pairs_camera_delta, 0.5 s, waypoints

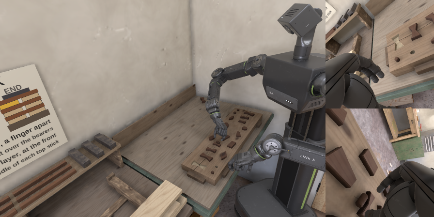R 332 173 1160, -25 95 17, 66 29 -69, 21, tips 12 16 105, 13 62 105, 5 36 62, -9 33 56, -18 33 50. L 341 269 861, 7 87 49, 94 11 -32, 50, tips 13 -8 104, 20 -70 105, 6 -71 106, -8 -34 55, -18 -33 50. Base. Camera 837, -11 -87 -47

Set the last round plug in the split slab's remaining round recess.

R: position x=+2 y=+23 z=+12 rotation rx=-0.7 ry=+0.0 rz=+0.1 grip=-1 thumb thumb_x=+0 thumb_y=+0 thumb_z=+0 index index_x=+0 index_y=+0 index_z=+0 middle middle_x=+0 middle_y=+0 middle_z=+1 ring ring_x=+0 ring_y=+0 ring_z=+0 little little_x=+0 little_y=+0 little_z=+0 | L: position x=+0 y=+0 z=+0 grip=+1 thumb thumb_x=-1 thumb_y=-1 thumb_z=+0 index index_x=+0 index_y=+0 index_z=+0 middle middle_x=+0 middle_y=+1 middle_z=+0 ring ring_x=+0 ring_y=+0 ring_z=+0 little little_x=+0 little_y=+0 little_z=+0 | base forward=+0 left=+0 turn_left=+0.0
